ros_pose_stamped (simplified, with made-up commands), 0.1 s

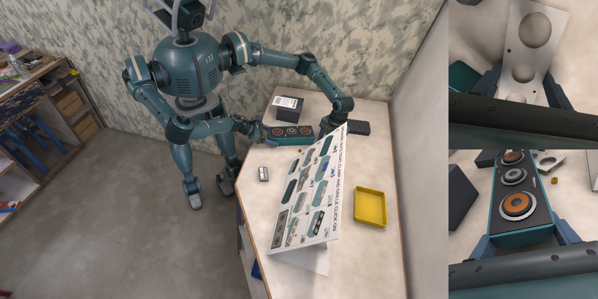R 330 267 17, 36 81 -47, 91 -41 0, 80. L 467 458 16, 1 -6 -100, 99 15 0, 69. Base. Camera 987 -227 830, -63 23 -74, 40 91 -6
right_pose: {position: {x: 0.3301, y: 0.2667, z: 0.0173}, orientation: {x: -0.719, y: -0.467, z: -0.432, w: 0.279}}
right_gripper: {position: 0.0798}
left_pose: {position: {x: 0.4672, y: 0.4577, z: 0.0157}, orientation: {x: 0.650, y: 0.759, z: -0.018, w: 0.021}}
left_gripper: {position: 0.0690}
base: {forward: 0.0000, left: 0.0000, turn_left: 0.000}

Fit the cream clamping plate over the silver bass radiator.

right_pose: {position: {x: 0.3300, y: 0.2670, z: 0.0174}, orientation: {x: -0.719, y: -0.467, z: -0.432, w: 0.280}}
right_gripper: {position: 0.0699}
left_pose: {position: {x: 0.4672, y: 0.4577, z: 0.0217}, orientation: {x: 0.650, y: 0.759, z: -0.017, w: 0.022}}
left_gripper: {position: 0.0631}
base: {forward: 0.0000, left: -0.0001, turn_left: 0.000}
